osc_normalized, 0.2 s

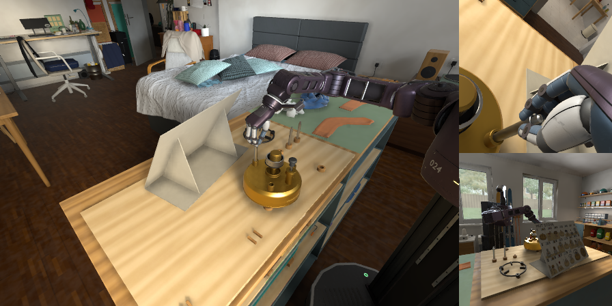R 528 -233 183, 4 0 -100, 87 50 3, 2, tips 15 33 104, 21 46 105, 6 48 105, -9 36 47, -18 35 43. Base. Camera 627 379 573, -1 -82 -58, -100 2 -1

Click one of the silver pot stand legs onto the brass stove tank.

[0.000, 0.002, 0.007, 0.000, 0.000, 0.000, 1.00, -0.004, -0.091, 0.044, 0.018, 0.054, 0.026, 0.006, 0.049, 0.024, 0.000, 0.000, 0.000, 0.000, 0.000, 0.000, 0.000, 0.000, 0.000]
